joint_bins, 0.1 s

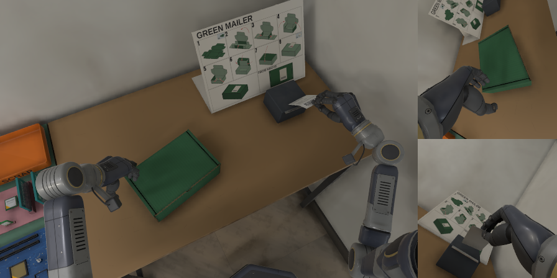R joints 86 16 -36 101 83 -50 -62, 497 -450 179, 83 1 -56, 56 1 83, 0, tips 15 40 124, 23 51 125, 6 51 125, -10 43 56, -22 42 51. L joints 29 77 -64 57 84 -83 -44, 610 165 136, -5 13 -99, -40 91 14, 56, tips 15 -11 125, 21 -83 126, 4 -82 125, -12 -82 122, -28 -84 110. Torso joints 537. Base. Camera 268 109 883, 39 -26 -88, -56 -83 -1

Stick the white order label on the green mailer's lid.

121 127 122 144 95 126 160 0 128 128 128 128 128 128 128 128 128 128 128 128 128 128 128 128 128 128 128 128 128 128 149 128 128 128 128 128 128 128 128 128 128 128 128 128 128 128 128 128 128 128
